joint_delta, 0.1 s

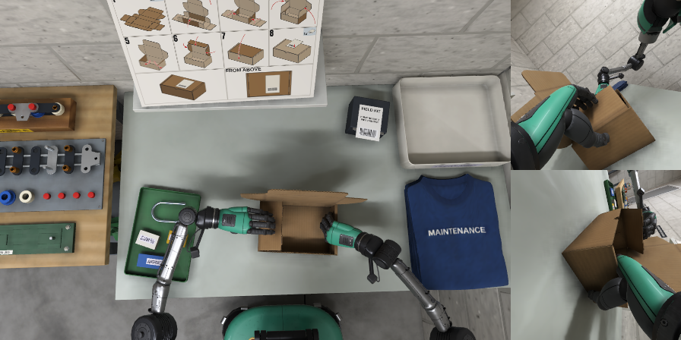R joints 52 50 -37 111 76 -58 -61, 570 -130 20, 55 5 -83, 0 100 6, 3, tips 14 33 124, 17 51 124, 5 51 125, -12 52 121, -27 53 108. L joints 72 42 -51 73 143 -77 -82, 556 94 100, -8 -71 -70, 11 70 -71, 65, tips 15 -7 124, 21 -87 125, 4 -87 125, -13 -87 122, -27 -88 109. Torso joints 156. Base. Camera 510 113 1211, 20 -1 -98, -3 -100 0

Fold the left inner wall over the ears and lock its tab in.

R487499496496495517486497t505533485i502485493m500493496r500497499l500500500 L493503488524473537495499t500499500i500501500m500499501r500501500l500500500 T499 B500500500
